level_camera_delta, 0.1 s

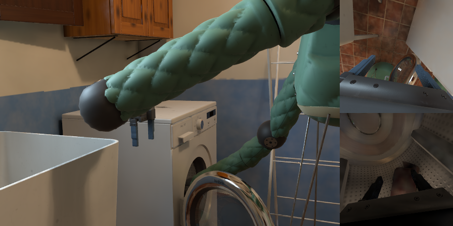R -48 733 1809, -67 55 50, 60 0 80, 77. L -104 292 1313, 0 100 0, 41 0 91, 110. Camera 1091, 0 15 99, 100 3 0

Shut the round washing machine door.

R508498496 L500500500500500500500
